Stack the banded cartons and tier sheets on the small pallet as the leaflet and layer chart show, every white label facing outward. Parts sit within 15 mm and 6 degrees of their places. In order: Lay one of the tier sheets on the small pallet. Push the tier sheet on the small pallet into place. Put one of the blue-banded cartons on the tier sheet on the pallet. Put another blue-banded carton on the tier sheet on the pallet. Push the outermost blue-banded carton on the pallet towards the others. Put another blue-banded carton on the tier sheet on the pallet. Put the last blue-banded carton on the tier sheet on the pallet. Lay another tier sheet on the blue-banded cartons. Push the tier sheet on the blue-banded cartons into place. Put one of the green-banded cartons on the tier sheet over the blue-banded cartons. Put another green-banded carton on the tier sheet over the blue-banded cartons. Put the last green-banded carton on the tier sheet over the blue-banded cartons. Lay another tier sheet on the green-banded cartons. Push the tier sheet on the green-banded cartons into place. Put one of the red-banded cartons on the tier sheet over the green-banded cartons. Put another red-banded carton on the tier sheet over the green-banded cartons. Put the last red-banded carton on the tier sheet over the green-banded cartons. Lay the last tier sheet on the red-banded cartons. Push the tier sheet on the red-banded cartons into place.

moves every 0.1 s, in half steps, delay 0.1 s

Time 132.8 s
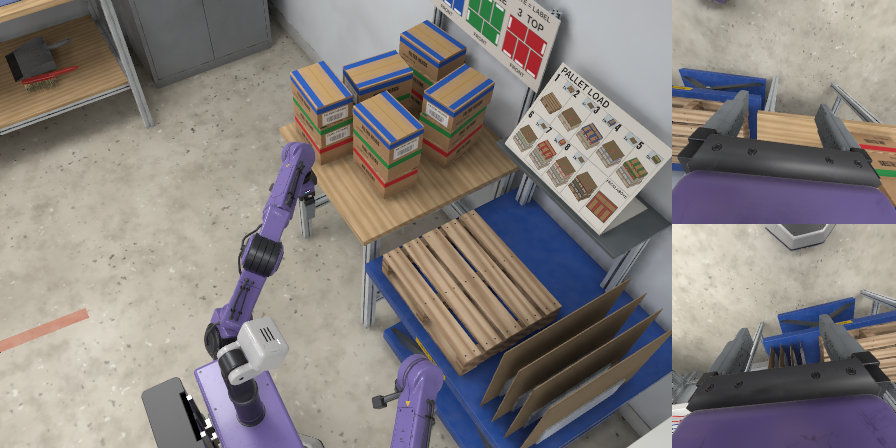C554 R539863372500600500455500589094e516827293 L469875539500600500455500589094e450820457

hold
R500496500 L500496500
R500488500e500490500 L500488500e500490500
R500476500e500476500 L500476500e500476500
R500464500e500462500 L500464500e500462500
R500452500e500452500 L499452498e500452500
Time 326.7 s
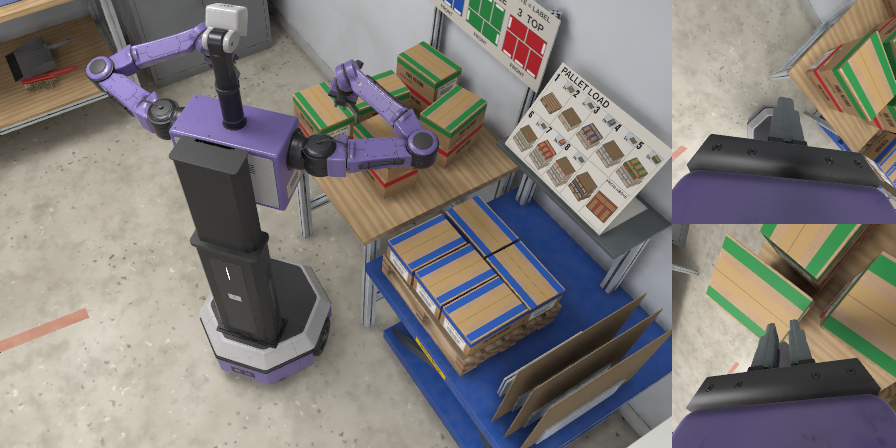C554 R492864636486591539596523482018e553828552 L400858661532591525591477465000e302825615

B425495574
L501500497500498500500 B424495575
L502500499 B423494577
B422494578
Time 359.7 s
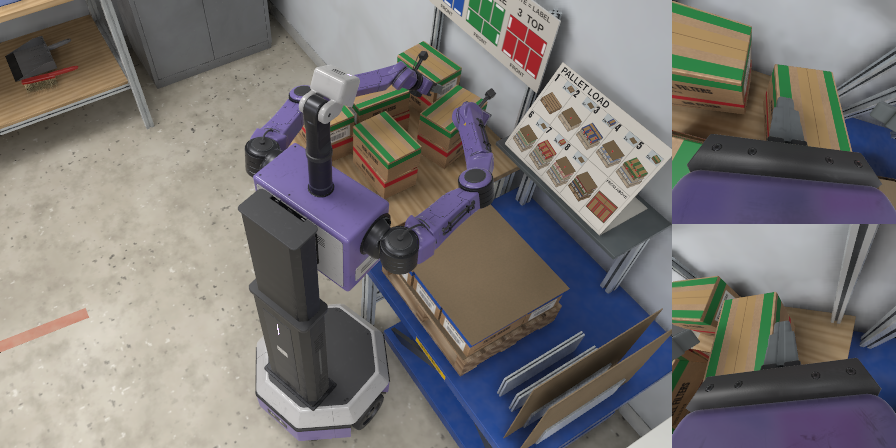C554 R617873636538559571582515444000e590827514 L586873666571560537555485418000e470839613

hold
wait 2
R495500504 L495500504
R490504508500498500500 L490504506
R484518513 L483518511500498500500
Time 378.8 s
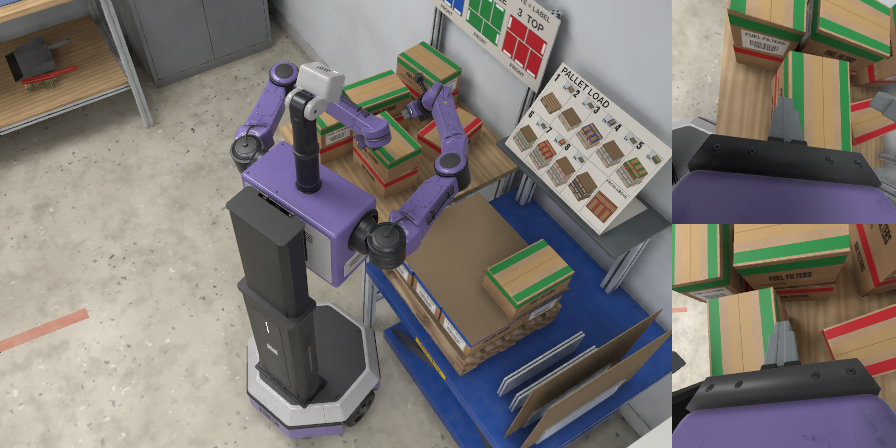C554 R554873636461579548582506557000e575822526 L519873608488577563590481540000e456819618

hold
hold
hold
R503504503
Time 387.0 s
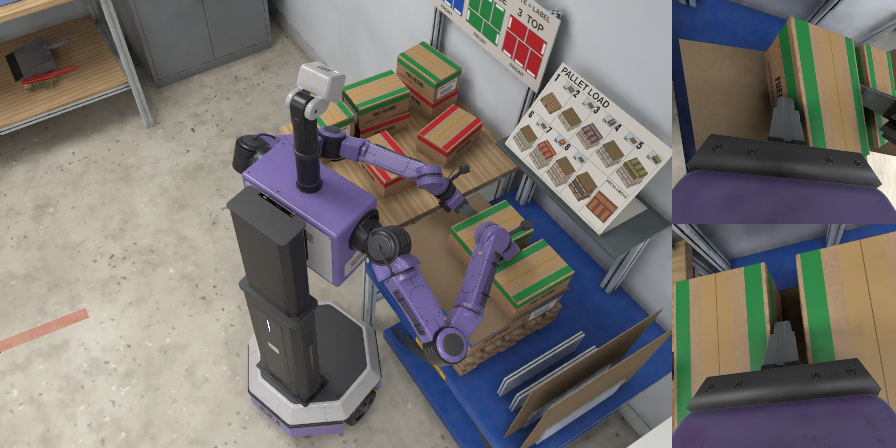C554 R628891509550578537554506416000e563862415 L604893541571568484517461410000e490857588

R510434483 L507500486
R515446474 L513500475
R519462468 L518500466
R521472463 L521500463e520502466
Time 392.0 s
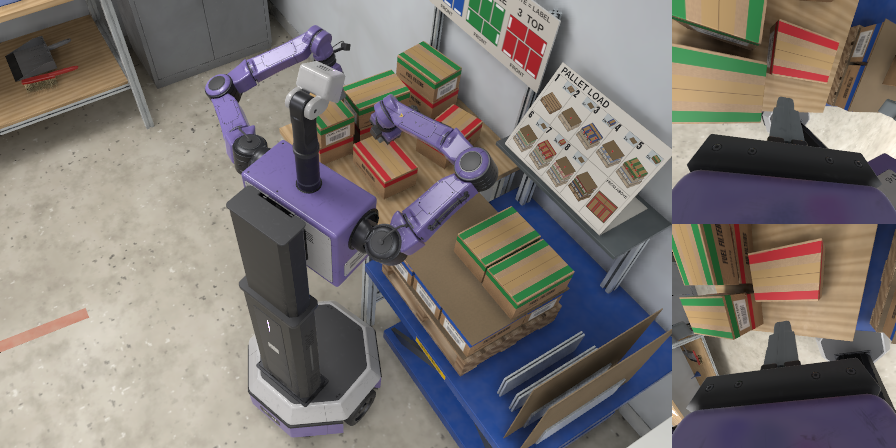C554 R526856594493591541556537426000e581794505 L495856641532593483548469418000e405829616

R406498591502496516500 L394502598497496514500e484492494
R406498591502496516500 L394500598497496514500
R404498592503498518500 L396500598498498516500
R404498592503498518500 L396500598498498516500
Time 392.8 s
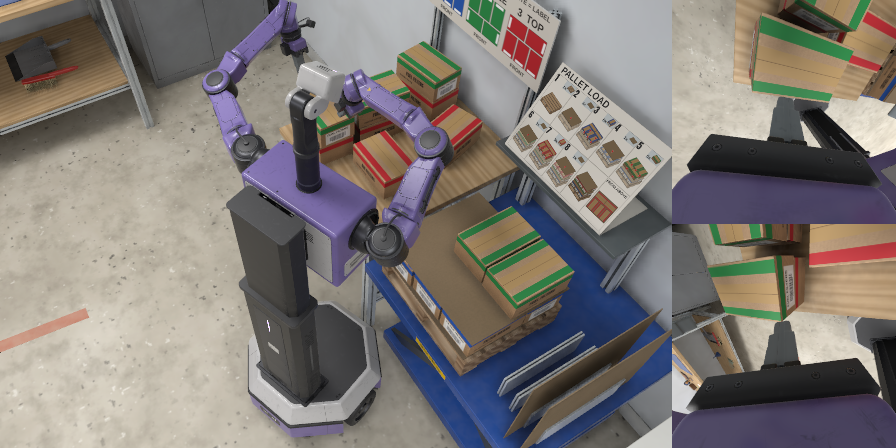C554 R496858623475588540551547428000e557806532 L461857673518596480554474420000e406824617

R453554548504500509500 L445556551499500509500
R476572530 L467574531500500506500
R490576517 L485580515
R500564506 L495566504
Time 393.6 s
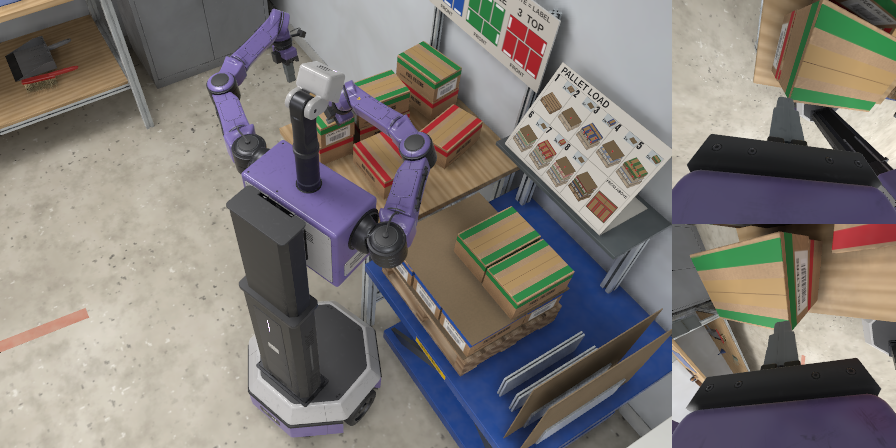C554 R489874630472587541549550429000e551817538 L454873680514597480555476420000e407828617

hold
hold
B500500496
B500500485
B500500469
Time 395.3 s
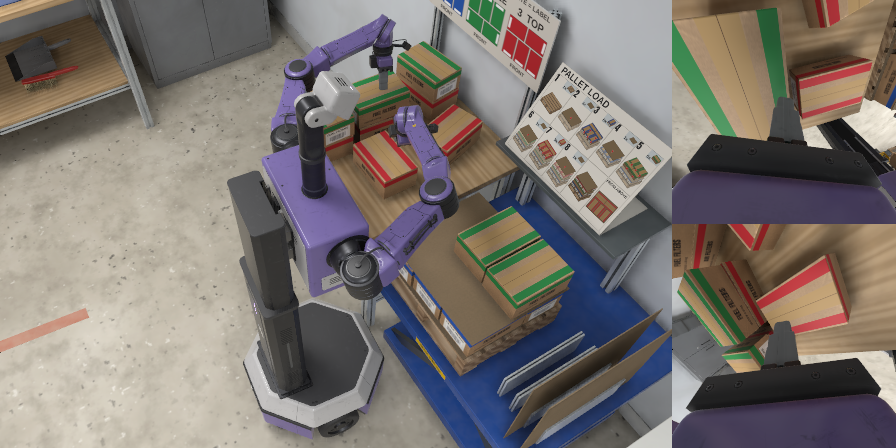C554 R546874607492586550513550415000e561817498 L536873668504597476515476404000e466828632

B470499523
R489496500 L488496498 B455499533
L485492495 B446498539
B443498541
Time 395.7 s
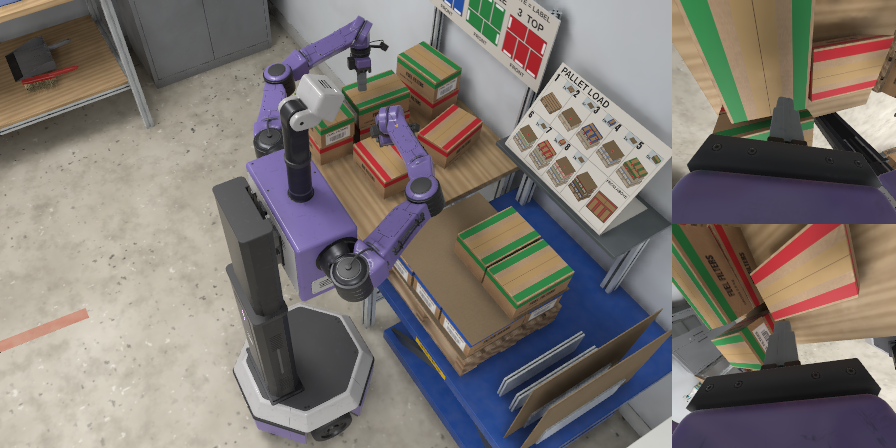C554 R526874607489587549519550415000e552817498 L512874667505597476522476406000e449828627

R501498497500500500500 B446498540
B455499532
B469499522
B487500510
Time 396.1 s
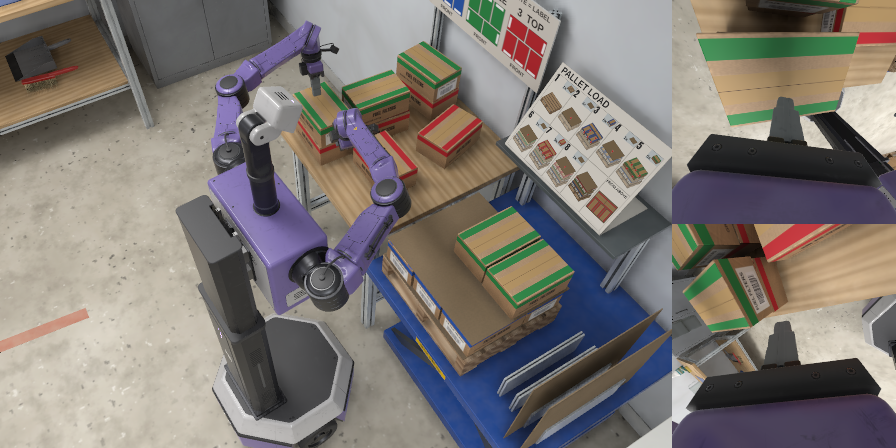C554 R493874602484587547529550418000e529817497 L472873660509597477532476408000e411828612

R509502501 L510502502 B506500507
B524500514
B540501526
R502504506 L502504504 B551502536
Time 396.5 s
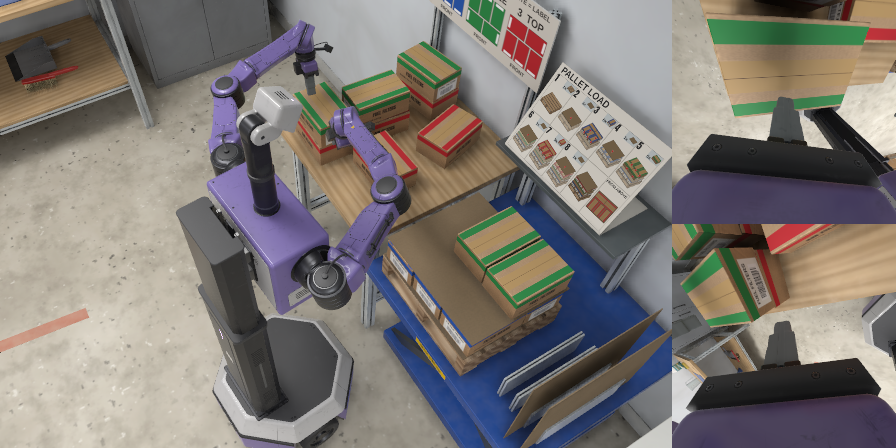C554 R496873608482586547531550419000e535817505 L473873666509597478536476410000e412828616

L497504503 B558502539
R497502503 B558502538
L500500500 B552502533
B540501527
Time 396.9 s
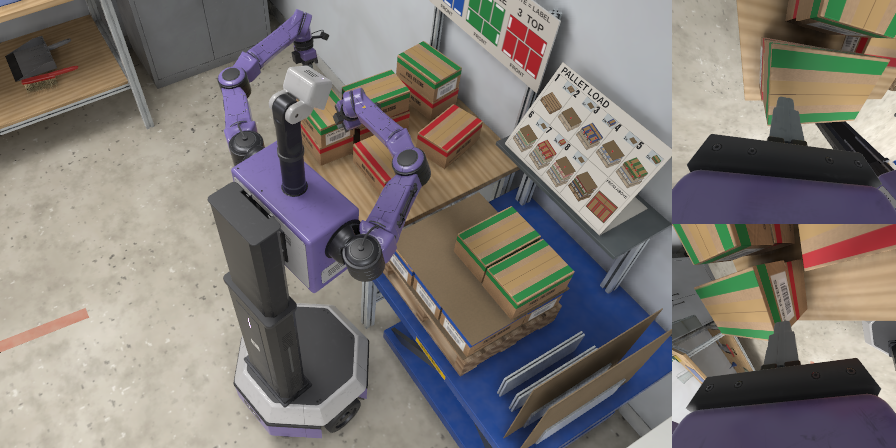C554 R499874626478587544539550423000e546817523 L471873681511597479544476414000e415828624

B524500515
R497496493 L498494494
hold
hold
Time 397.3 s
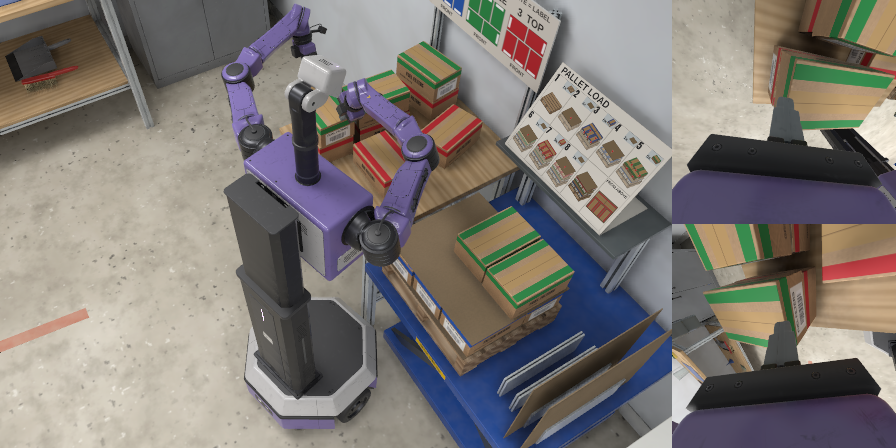C554 R500874633476587544542550424000e553817536 L470873687512597479547476415000e417828629

hold
hold
hold
hold
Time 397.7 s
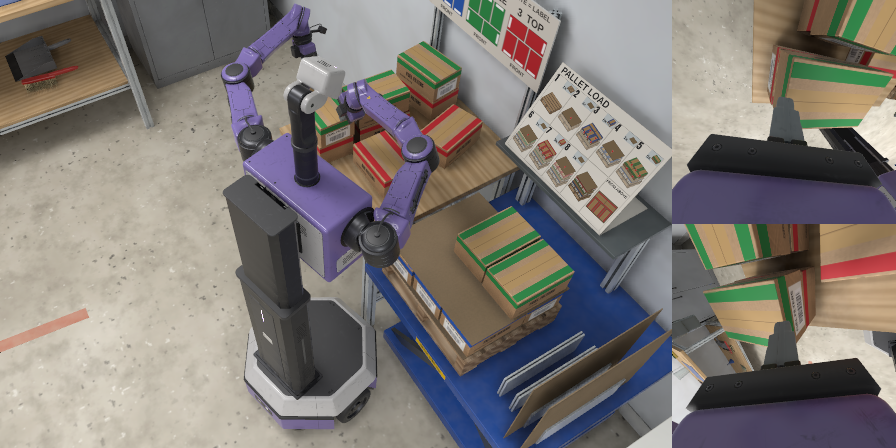C554 R500874633476587544542550424000e553817535 L470873687512597479547476415000e417828629

hold
hold
hold
hold
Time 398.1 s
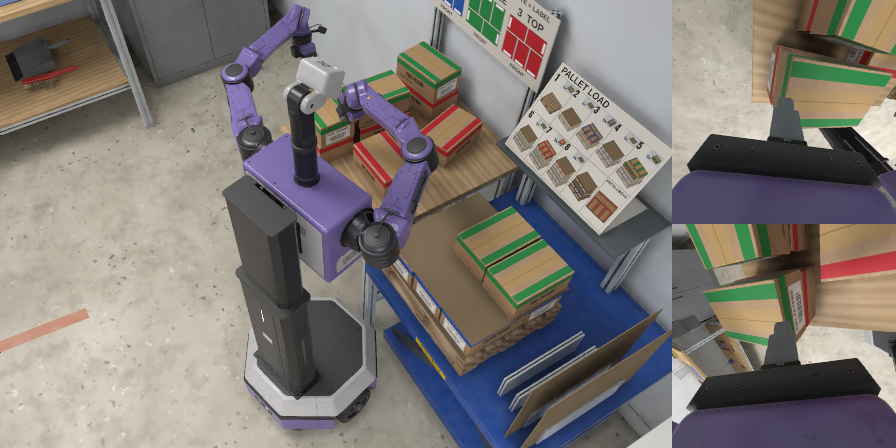C554 R500874633476587544542550424000e553817535 L470873687512597479547476415000e417828629

hold
R497508499 L497508497
R493520499 L492522497
R489544500500498500500 L487546495
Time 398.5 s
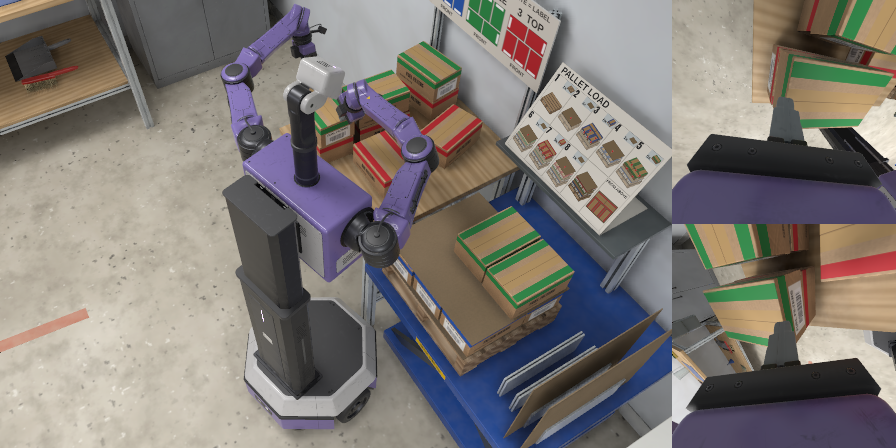C554 R500875633476587544542550424000e553817535 L470874686512597479547476415000e416829629

R486562502 L483566496500498500500
R488572503 L488574492
R489570505 L496570491
R494552507 L502550490
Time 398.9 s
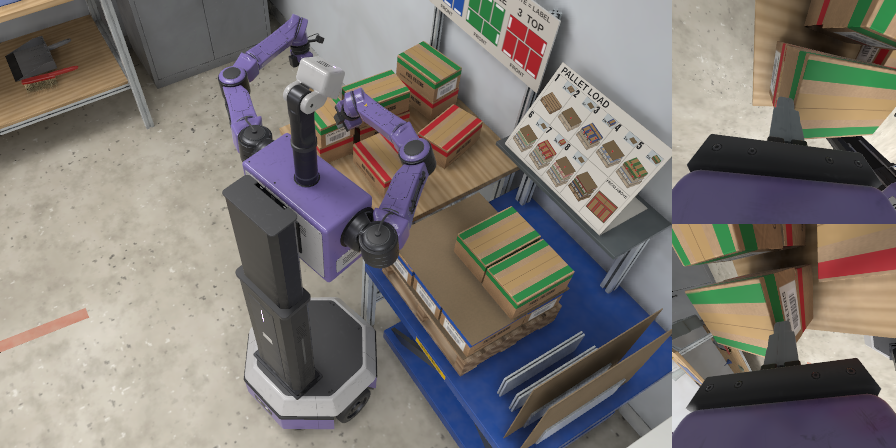C554 R498886633476587543543550424000e551823537 L468886686512597479548476416000e414832628

R494530507 L506530489
R495512513 L507512486
R490504513 L510504483
R492500512 L508500484
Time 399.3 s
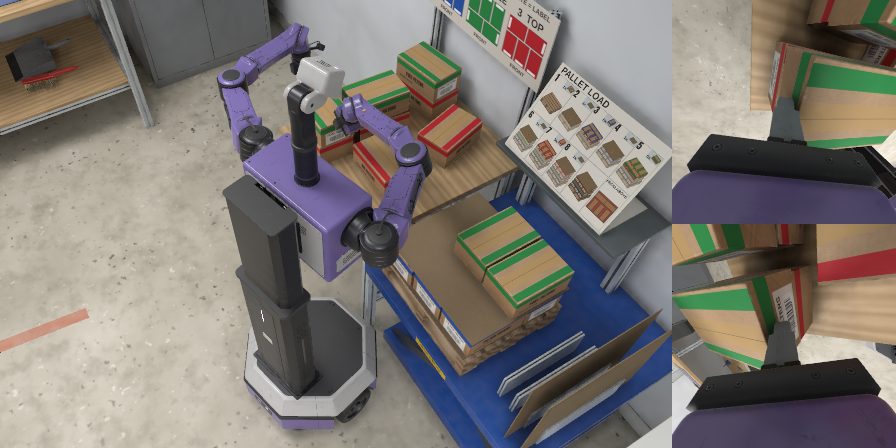C554 R497890635476587543543550424000e549826538 L468889684512597480548476416000e412833627

hold
hold
L507500491
hold
hold
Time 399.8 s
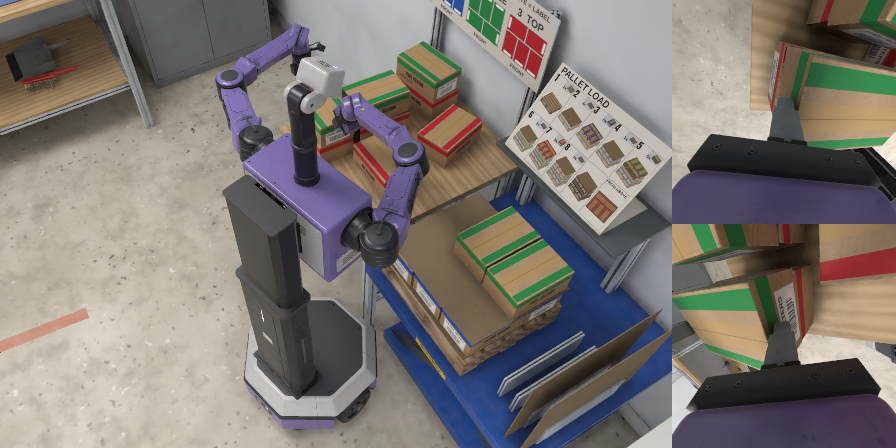C554 R496890635476587543543549424000e548826539 L469889683512597481549478416000e412833627

R496490506 L507490491
R496476506 L507478491
R496450506 L507450491
R495422504 L507424491
R496398502 L508398488
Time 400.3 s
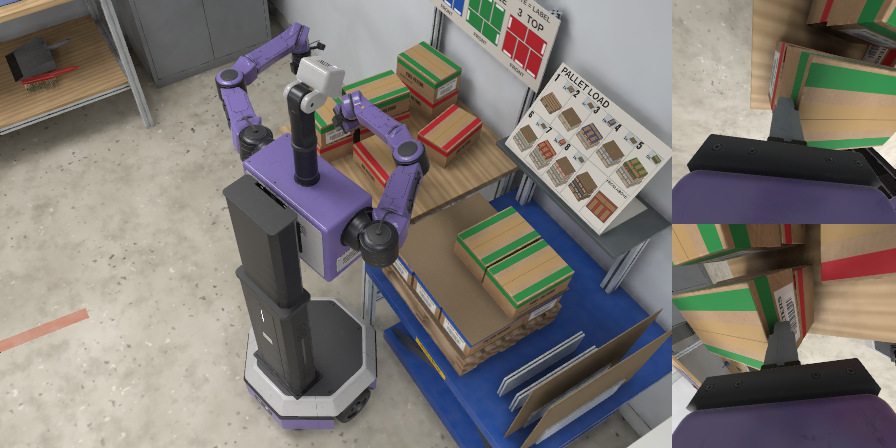C554 R496886636476588542543548424000e548823538 L468886684511597481549478416000e411831627

R496384502 L508384488
R498378501503498503500 L510378487
R504382500503496503500 L513382484497498497500
R521398489503490501500 L521398467495492498500
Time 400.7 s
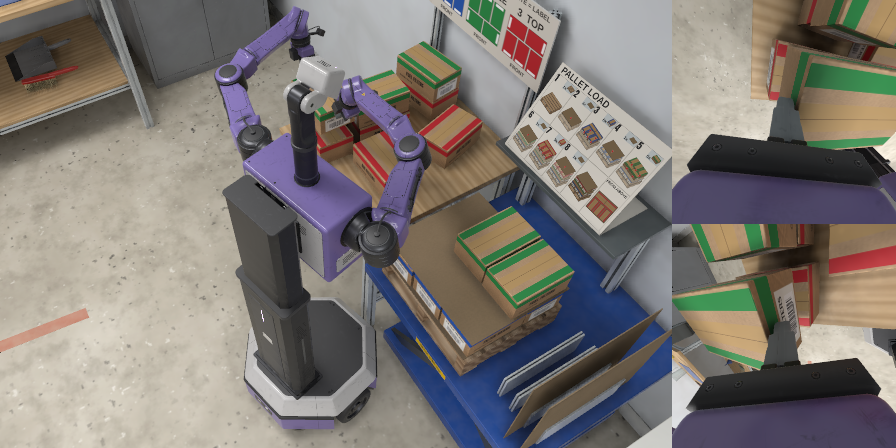C554 R497869635476588542543548424000e548814537 L469868683511598481549478415000e413826627

R542418476500484500500 L532418446494486496500
R571446457497476499500 L548448417493478494500
R594468444495470498500 L560470395492470492500
R609486435494464496500 L568486378492466492500e456522484
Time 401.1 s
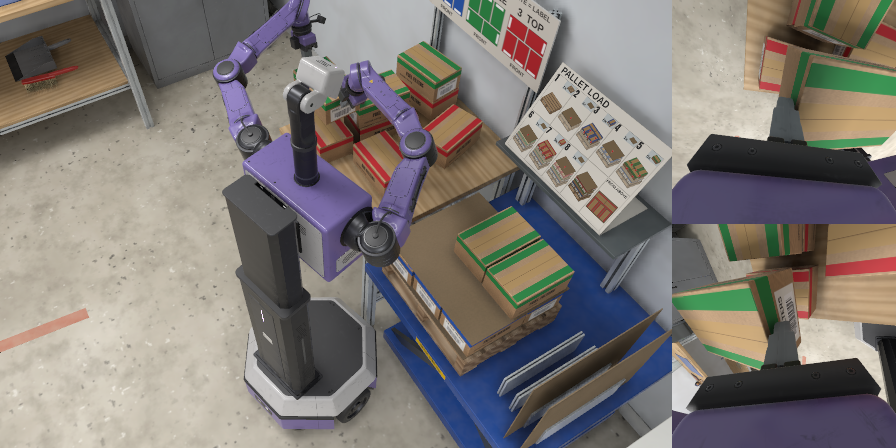C554 R505857630474589538551546427000e556810532 L473857676513597481556476421000e410824626

R614494431494460496500 L574494370492462490500e462524486
R616498430494460496500 L576496364492462490500
R613498429494460496500 L577498362492462490500
R610498432495460493500 L577498362492462490500
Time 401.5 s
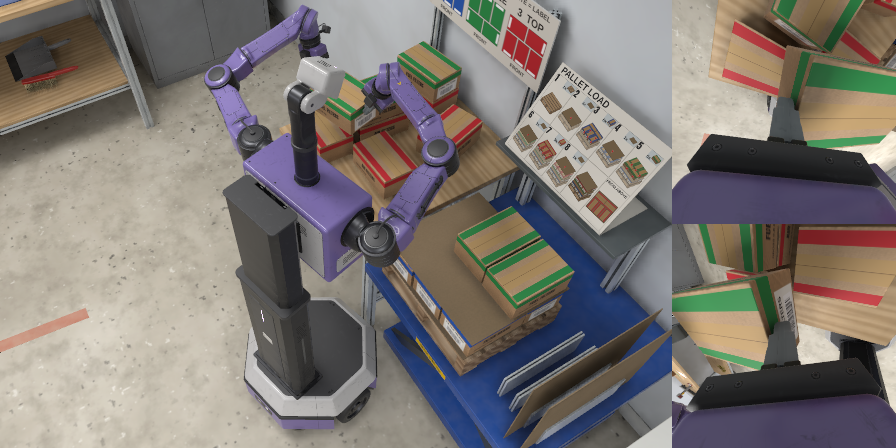C554 R525856619470591528567541438000e569809522 L484856656520596482571473435000e404828623

R606498432495460493500 L578498364492462490500
R601498436495460493500 L578498366492464490500
R598498438495462493500 L578500366494464490500
R594498439495462493500 L579500367494464490500
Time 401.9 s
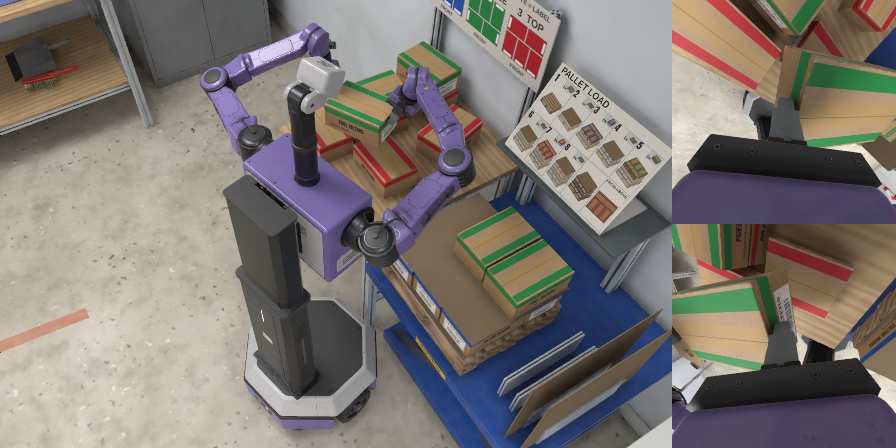C554 R544857608470594518581535453000e576808514 L496857635527595485583469453000e403828623

R592498440498462494500 L581500367495464489500
R588498442498462494500 L582498368495466489500e554508525
R586496442498462494500e518484464 L582498370497466488500e571510531
R583498444497464493500 L584498374497466488500e589512532
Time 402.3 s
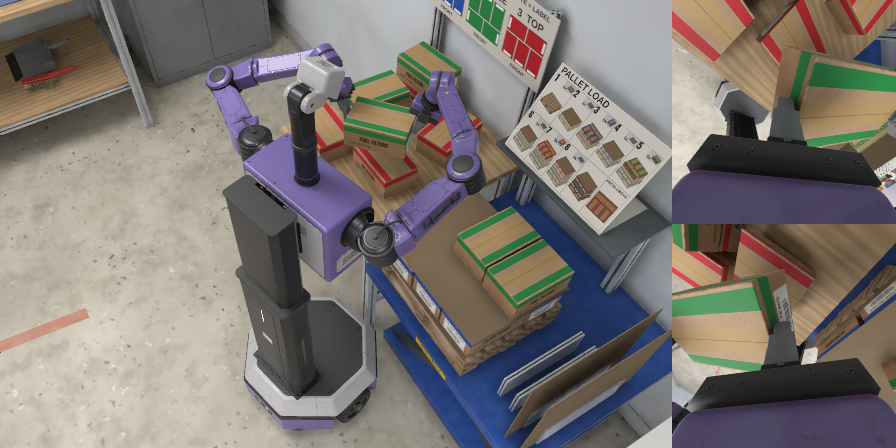C554 R561858598472596510591529471000e581807508 L508858614533594490590465472000e410829626

R581496445497464493500 L587498375497466488500
R578498444498464494500 L587498377498466490500
R576498444498464494500 L589498376500466489500
R574498443500464494500 L590498378500468489500
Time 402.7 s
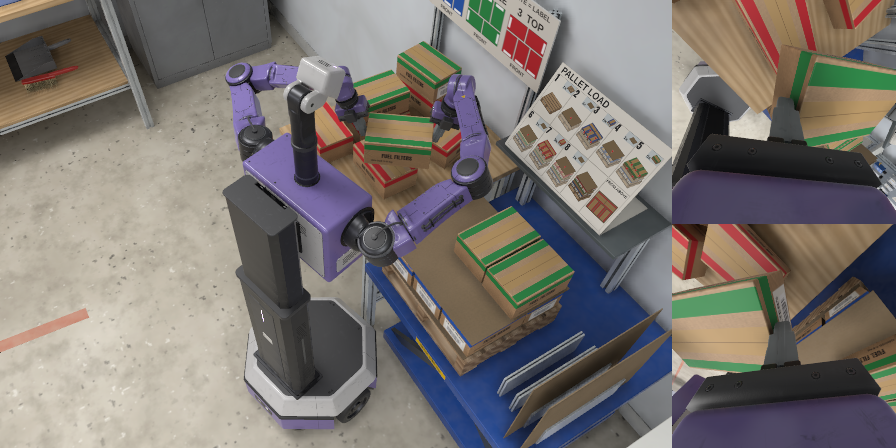C554 R574858590476597504596524487000e582805504 L519859597537593495592462489000e424830630

R570498445500466494500 L591498380501468487500
R568498446500466494500 L592498384502468488500
R566498446500466494500 L593498385502466488500
R564496445500466494500 L594496387502466488500
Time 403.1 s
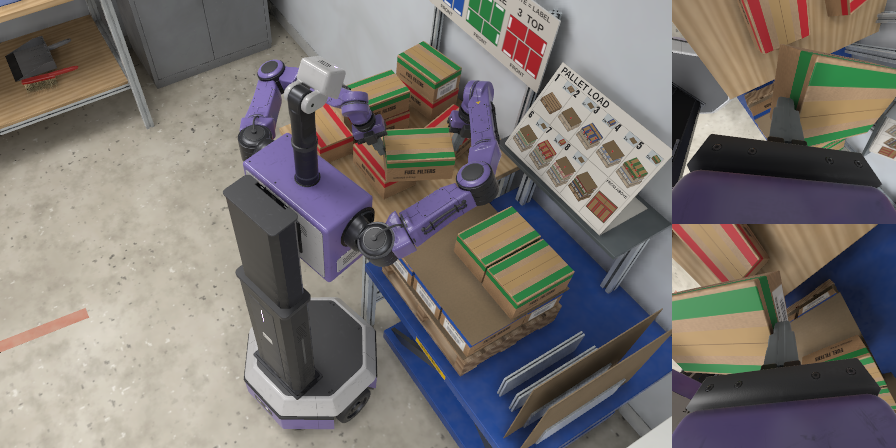C554 R590859580482598499598518509000e585803496 L534860575540591504591459508000e457826629

R562498446500466496500 L596496386504468488500
R561498444500466496500 L596496388504468488500
R559498445500466496500 L596498388504468488500
R558498446502466495500 L596498393504468488500
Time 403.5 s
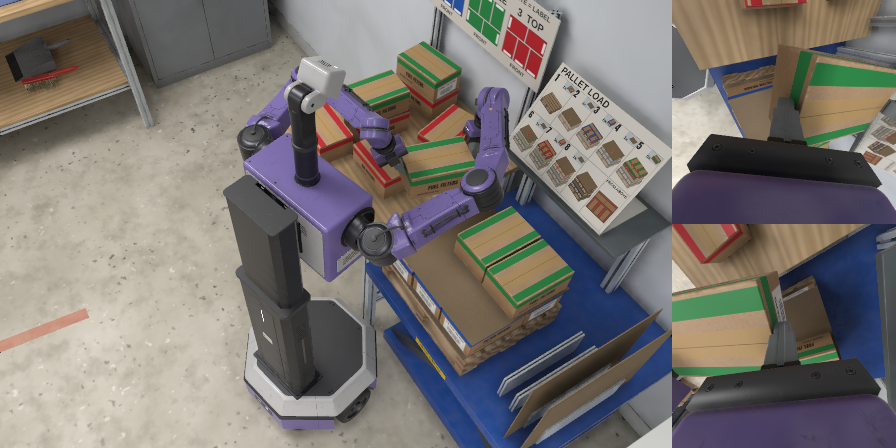C554 R602859571488599497595512528000e587803490 L549860556542590512586456525000e482822615

R554500447502468495500 L595500395504468490500
R546502450500472496500 L587502407504472490500
R536506457500476496500 L576506423504476490500
R524508468499482498500 L556508448503482492500
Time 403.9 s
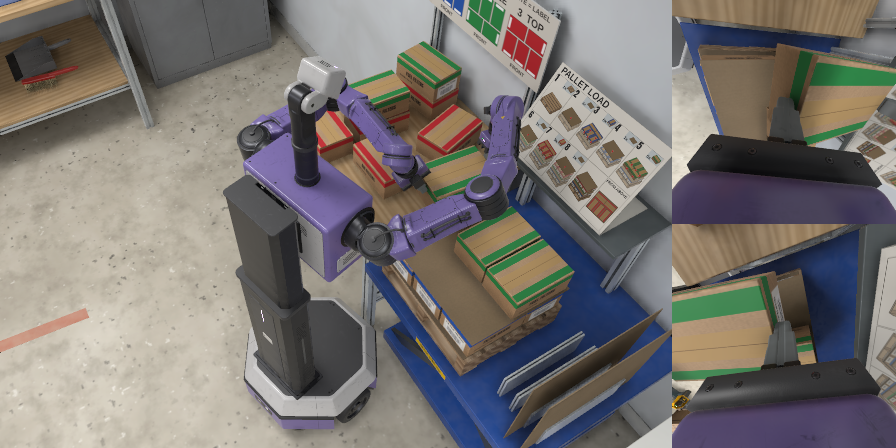C554 R611860564493600497590508542000e588803486 L561861540542589520580454537000e495819601

R509510481 L538508471
L522502491502494495500
hold
L509496505
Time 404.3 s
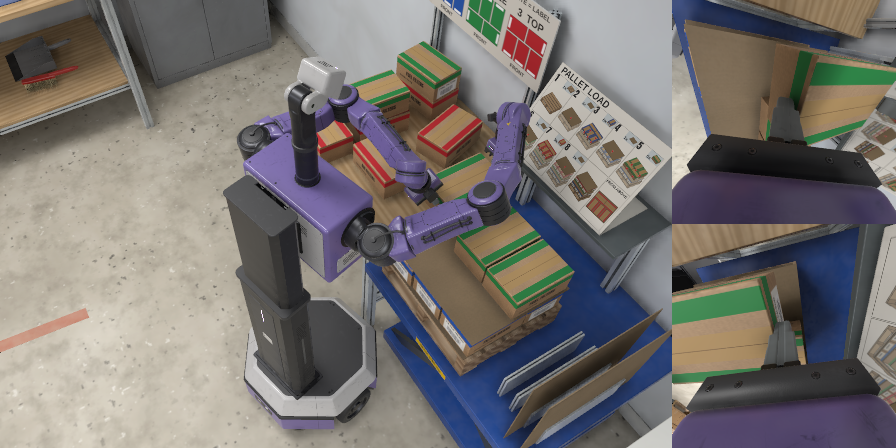C554 R616862560495600498587506549000e589803482 L568863532541588524576452543000e501819590

R490496496
hold
L507496506
R490502498 L506502508
R488512498 L504512509
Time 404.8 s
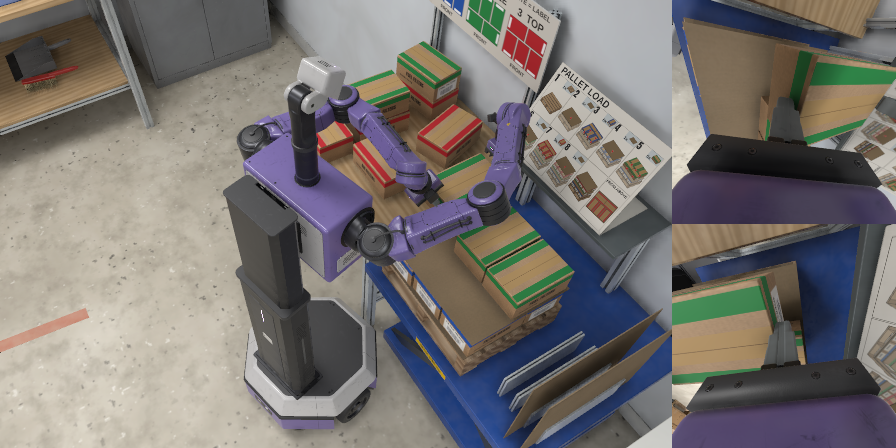C554 R616862560495600497587505549000e589803482 L568863532541588524576452543000e501820590

R487536499 L502536510
R485564500 L502562510
R487586499 L504584509
R490596498 L508596508
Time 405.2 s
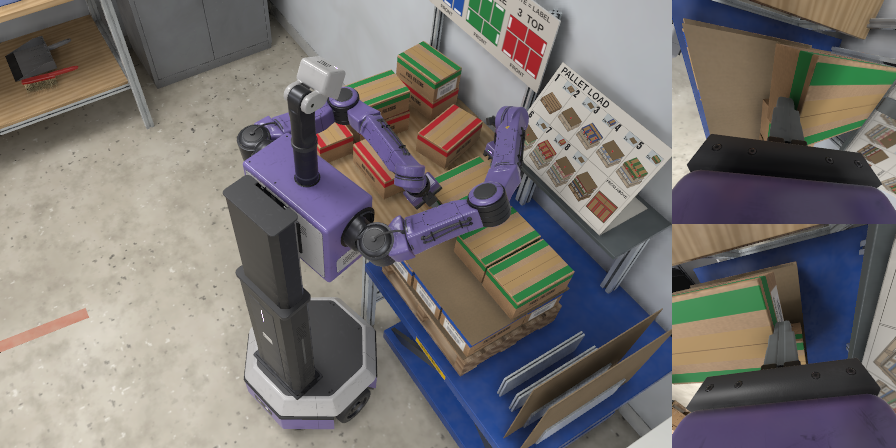C554 R615869560495600498587506549000e591807483 L567870532542588524576452543000e502825592

R492590492 L509590505
R493576488 L511574500
R494558485 L511556495
R496544484 L513542495
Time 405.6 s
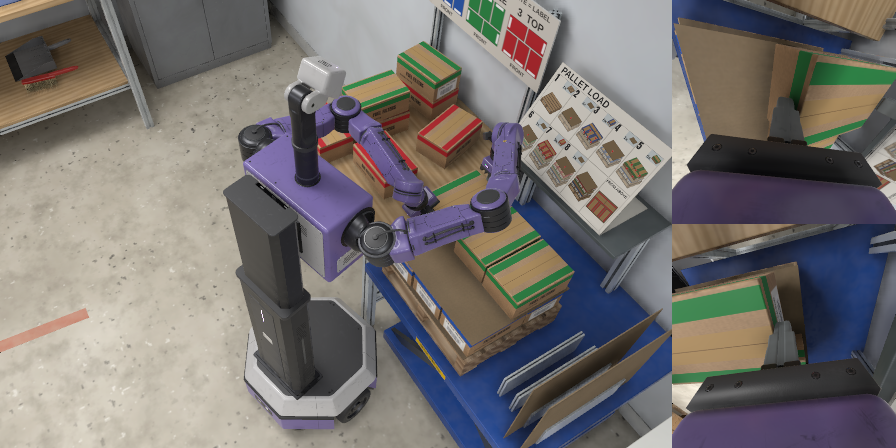C554 R616884560495600498587506550000e592813482 L568885532541588524576452544000e502833591

R495536487 L514534496
R494530490 L513528499
R492522492 L510522502
R491514495 L509514505
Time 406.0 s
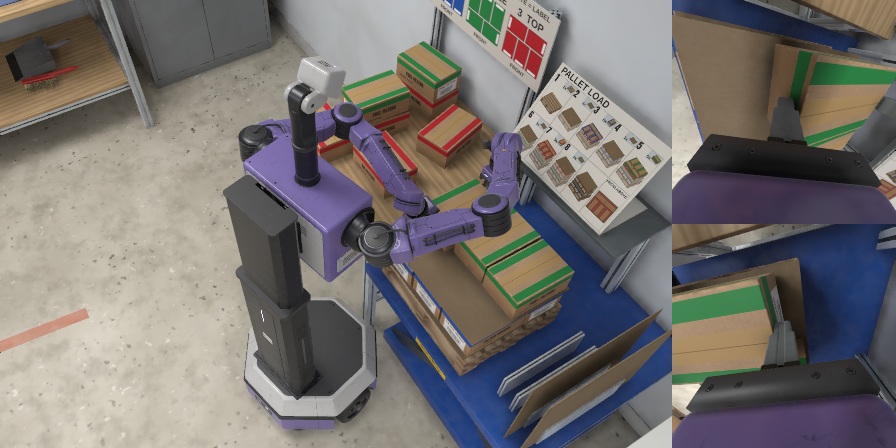C554 R617891558495600498587506549000e593816482 L569892530541588524576452544000e503837589

R495508498 L504508505
R501502502 L496502502
R504494505 L493502499
R504482505 L494500500501500497500
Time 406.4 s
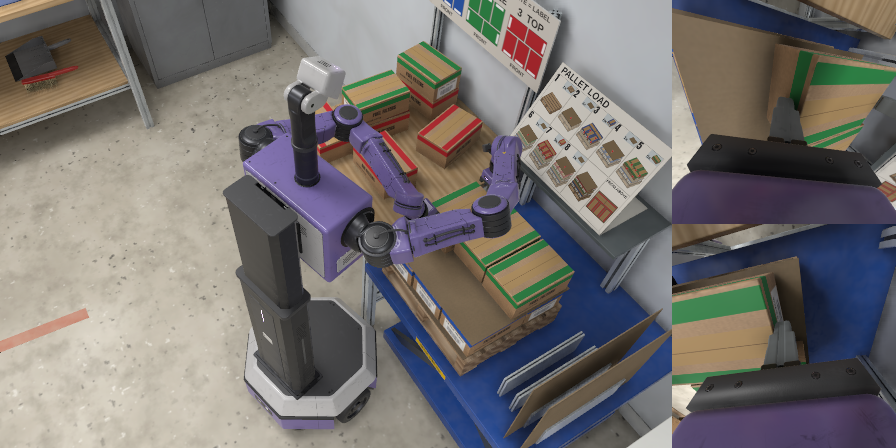C554 R617892558494600497587506549000e593817483 L568893530542587525576451543000e503837589

R504464505
R503444503 L501498502
R503434501 L509498505
R501436502 L520500511
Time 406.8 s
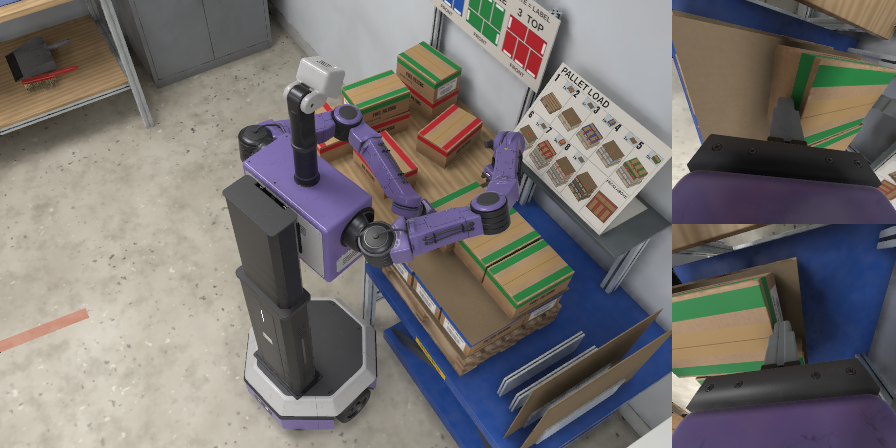C554 R618886559494600497587507549000e592813483 L568893530543587525575450543000e503837589

R500450500 L528500516
R500462500 L535500522
R503472501 L534500520
R501480502 L528500516
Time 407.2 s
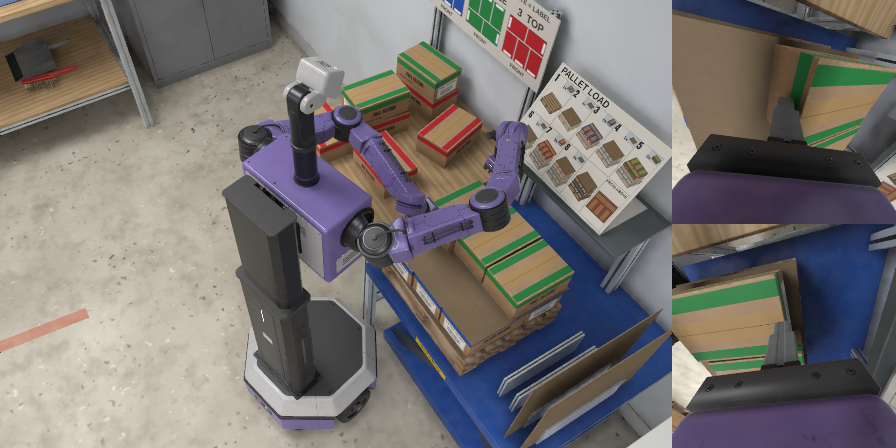C554 R618878559494600497587507549000e591810483 L572893533543587525575450543000e503838589

R501488502 L520500511
hold
hold
hold
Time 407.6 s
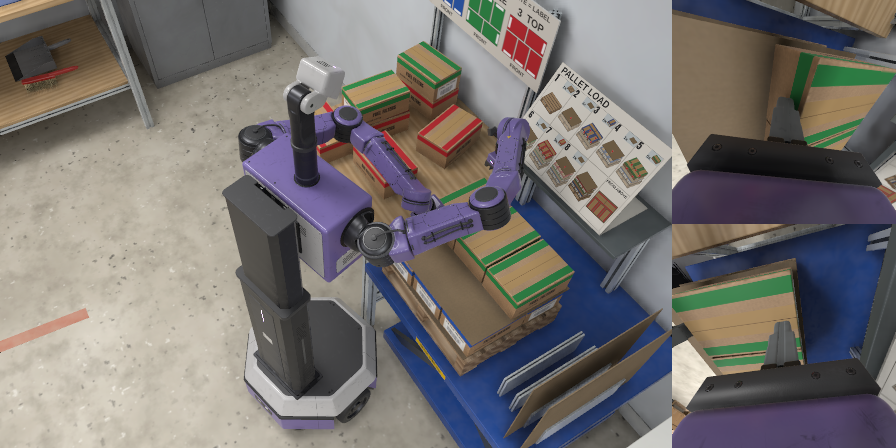C554 R618876559494600497587507549000e591810483 L575893534543587525575450543000e503838588

L497500499
L495498498
L492490497
L491478495
L491454495
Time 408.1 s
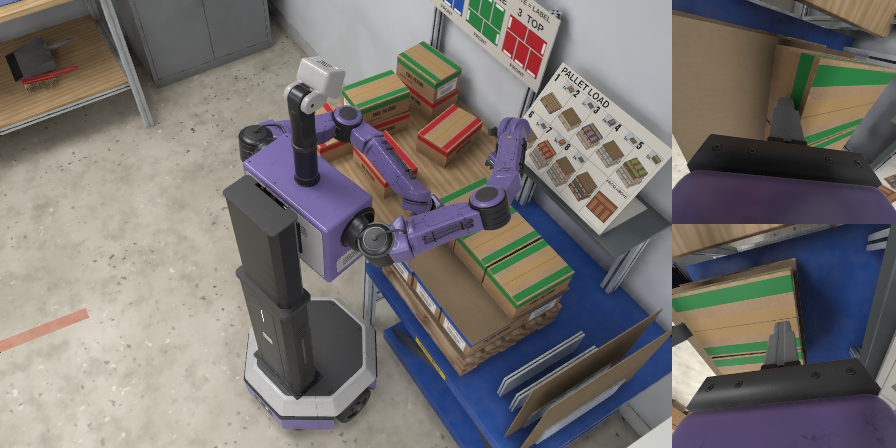C554 R618876559494600497587507549000e591810483 L575893534543587525575450543000e503837589

R497498499500502500500 L488436498500502500500
R493498499501506502500 L482424508501508502500
R486498502503514503500 L470428521502514506500
R475498502505524507500 L452444540503524507500
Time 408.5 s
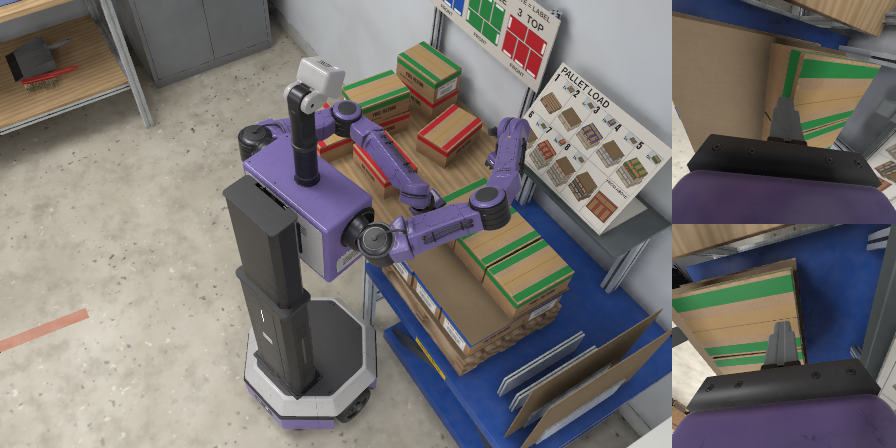C554 R618876559493600497587507548000e591809483 L573884534543587524576450542000e502833590

R465500504508534508500 L436466555506534510500
R458500502508542510500 L427482569507542512500
R452500500508546510500 L422492578510546513500
R449498497510546509500 L422496582510546513500
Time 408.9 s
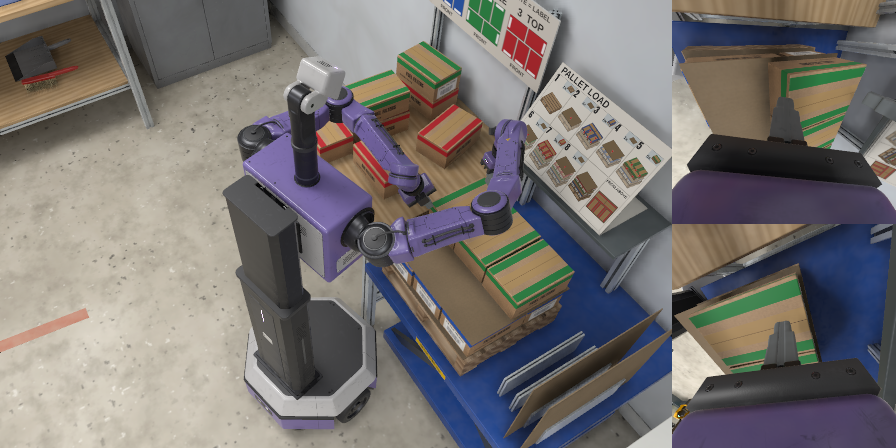C554 R613876559490599502594509533000e592810479 L564876542543588519584453527000e495828602

R446498494512546508500 L422498582512546514500
R441496494512548508500 L424498584512546514500
R439496493512548508500 L427500585514546512500
R434496493514548507500 L432500587514548512500
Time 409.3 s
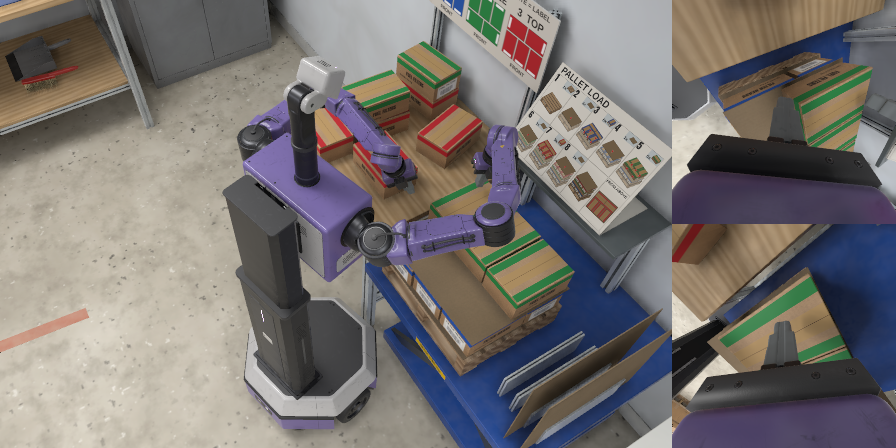C554 R603875559487598513599513504000e593812469 L550876557541590513591459497000e476826620

R432498494513548505500 L435500588515548509500
R428498493515548505500 L438498586515548509500
R424498495515548505500 L440498586516546508500
R420498494514546503500 L445498586516546506500
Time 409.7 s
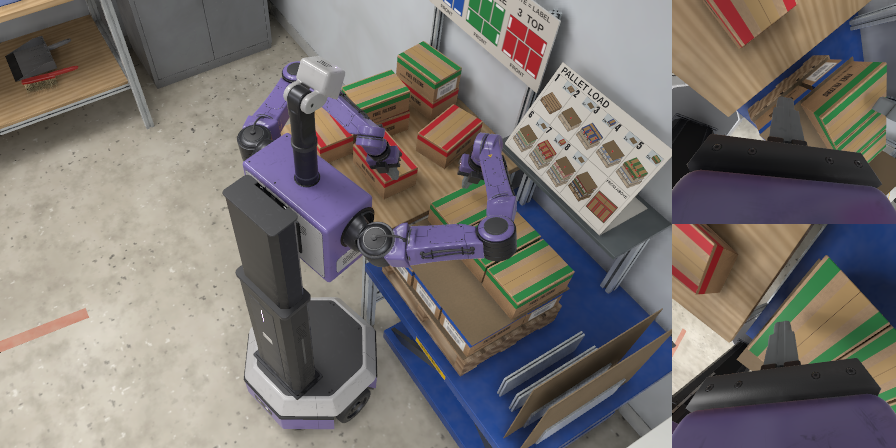C554 R592875558489596524596516478000e593814460 L539875571539591509588465469000e458825628

R418498495514546503500 L447498585518546506500
R414498497513548501500 L451498585517546504500
R412498498515548500500 L454496582517546504500
R416498500514544498500 L460496575516542502500
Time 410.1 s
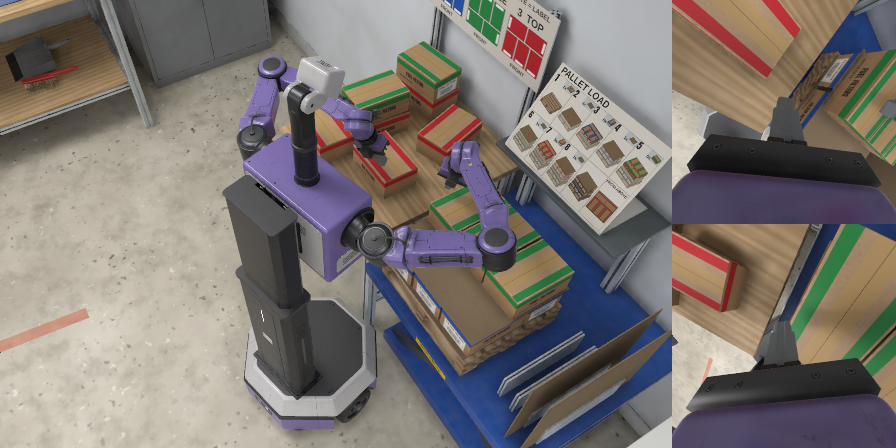C554 R578875557496594534587520455000e592815456 L531875586539592508577471444000e439824631

R424500499513540499500 L465498567513538501500
R442500500508530499500 L474498552511528500500
R459500500506520500500 L482500536506520500500
L492500518504510500500
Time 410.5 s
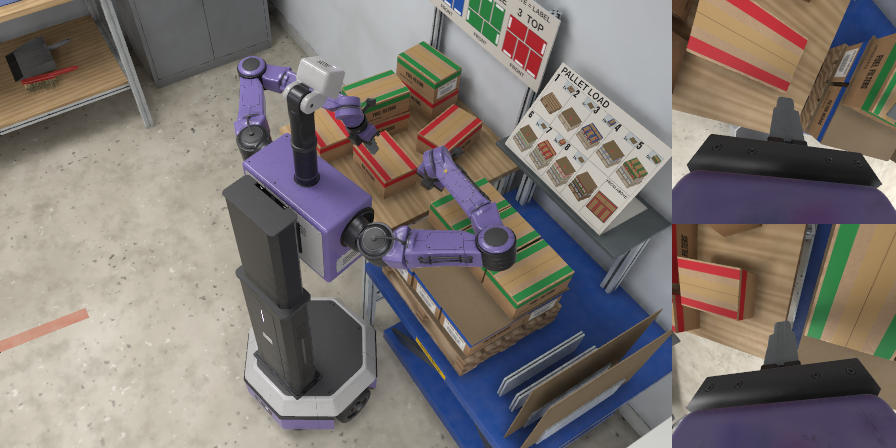C554 R566874557506591540576522438000e592814457 L525874596541591506564476427000e427824631

R491500499
R500500500500502500500
R500500500
R500500500
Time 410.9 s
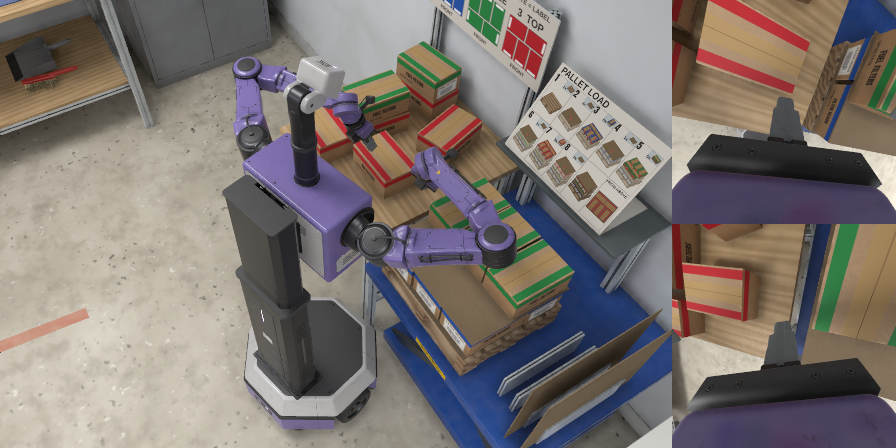C554 R564874557507591541574523436000e592813458 L525875598541591506562478425000e426824630

hold
B499500502
B496500510
B492500521
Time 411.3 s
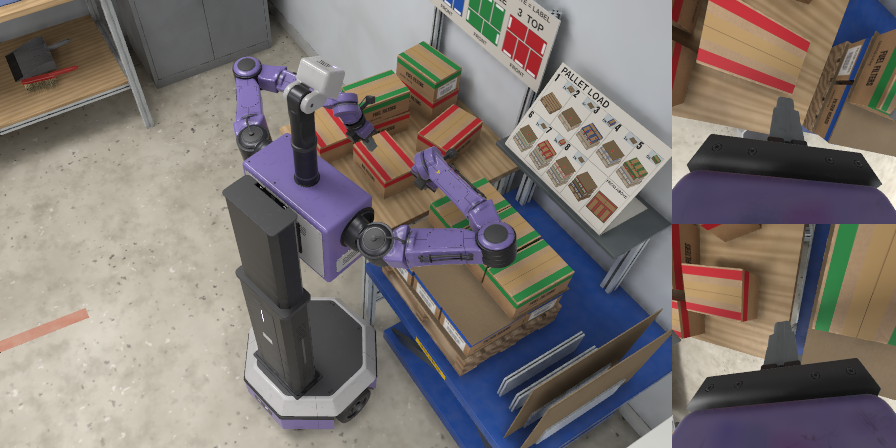C554 R564874557507591541574523436000e592813459 L524875598540591506562478425000e425824630

L496498502 B488500532
R496498500 B483499541
B479499550
L497498499 B476499558
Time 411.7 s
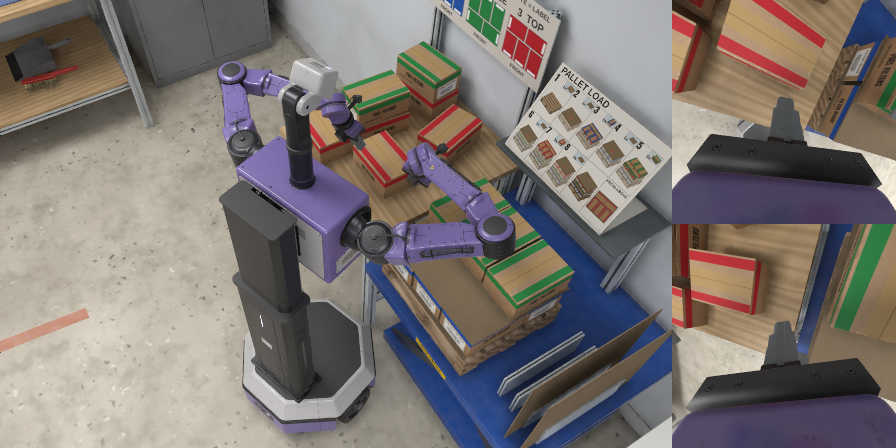C554 R554874564502591541580523445000e592813469 L510875600539591510570478432000e405824619

R498498501 B474499565
R498500501 L497500499 B471498573
B469498578
B468498581
